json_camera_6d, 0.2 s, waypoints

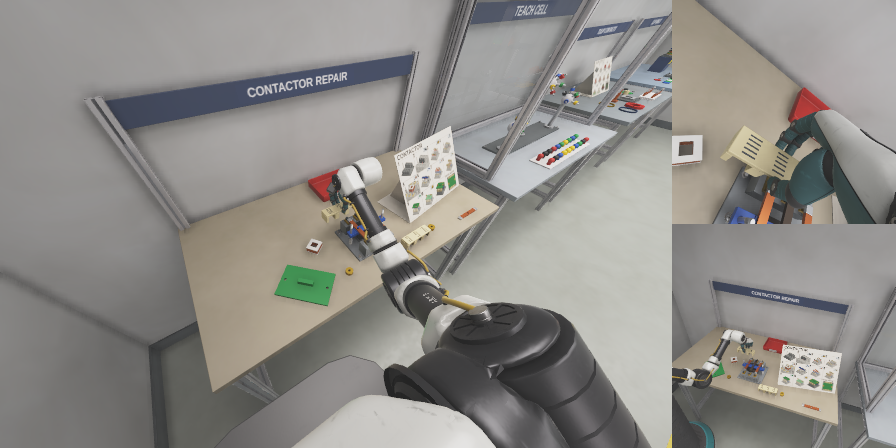R 14 -65 815, 0 69 72, -54 -61 58, 33, tips 14 23 124, 24 71 125, 6 71 125, -10 43 56, -22 42 51. Base. Head -31 46. Camera 708, 0 -69 -72
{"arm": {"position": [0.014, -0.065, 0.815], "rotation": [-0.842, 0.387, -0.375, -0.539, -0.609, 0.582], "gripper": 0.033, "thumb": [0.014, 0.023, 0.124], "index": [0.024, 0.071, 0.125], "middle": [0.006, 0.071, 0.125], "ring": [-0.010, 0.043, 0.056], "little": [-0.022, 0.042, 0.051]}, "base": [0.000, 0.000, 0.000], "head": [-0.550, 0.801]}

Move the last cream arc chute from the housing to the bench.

{"arm": {"position": [-0.040, -0.079, 0.831], "rotation": [-0.843, 0.390, -0.371, -0.538, -0.612, 0.579], "gripper": 0.018, "thumb": [0.016, 0.038, 0.121], "index": [0.023, 0.063, 0.123], "middle": [0.006, 0.064, 0.123], "ring": [-0.010, 0.043, 0.056], "little": [-0.022, 0.042, 0.050]}, "base": [0.000, 0.000, 0.000], "head": [-0.549, 0.801]}
